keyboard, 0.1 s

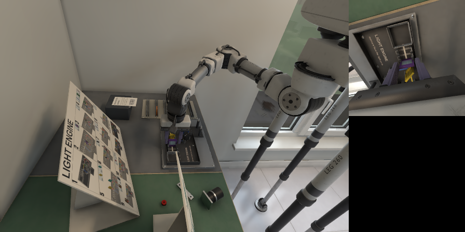R 46 538 542, 0 100 0, -99 0 -10, 43. Base. Camera 1389, 6 60 80, 100 -10 0

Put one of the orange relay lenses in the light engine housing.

> r6 w1 z7
